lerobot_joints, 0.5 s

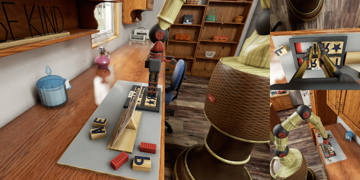R joints 2 22 33 103 0 21 11, 515 -14 46, 0 0 -100, 24 97 0, 17. Torso joints 228. Camera 656 652 396, -7 -89 -45, -100 6 4
{"j1.pos": 1.8, "j2.pos": 22.0, "j3.pos": 33.2, "j4.pos": 103.3, "j5.pos": 0.5, "j6.pos": 21.5, "j7.pos": 11.4, "grip.pos": 13, "t1.pos": 228.1}

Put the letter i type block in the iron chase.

{"j1.pos": 1.7, "j2.pos": 21.8, "j3.pos": 33.2, "j4.pos": 103.4, "j5.pos": 0.3, "j6.pos": 21.5, "j7.pos": 11.6, "grip.pos": 24, "t1.pos": 228.1}
